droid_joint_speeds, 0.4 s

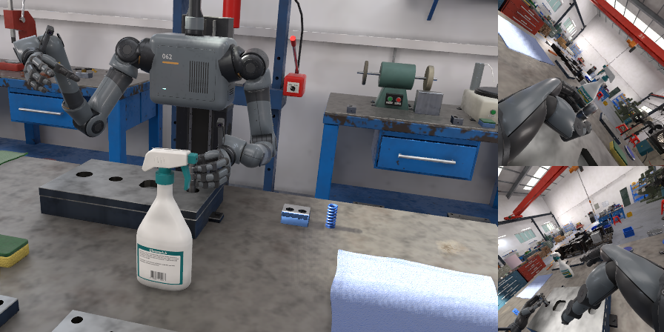R joints 18 22 21 127 72 -81 48, 544 -198 304, 7 92 -40, 99 -2 13, 96, tips 17 -13 122, 29 106 124, 6 107 125, -18 107 121. L joints -7 11 5 111 -155 19 -104, 614 200 126, 78 -63 -6, -63 -78 0, 30, tips 18 -24 123, 26 -71 124, 6 -70 124, -15 -72 121. Torso joints 610. Camera 1635 534 507, -93 -18 -32, -21 98 7

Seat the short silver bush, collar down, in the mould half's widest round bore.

[0.01, 0.01, 0.03, -0.01, 0.03, -0.01, 0.00, 0.00, 0.000, 0.000, 0.000, 0.000, 0.000, 0.000, 0.000, 0.000, 0.000, 0.000, 0.000, 0.000, -0.03, 0.02, 0.01, 0.03, 0.02, 0.00, 0.01, 0.61, -0.002, 0.007, 0.002, 0.002, -0.011, 0.003, 0.000, -0.013, 0.003, -0.002, -0.011, 0.000, 0.000]
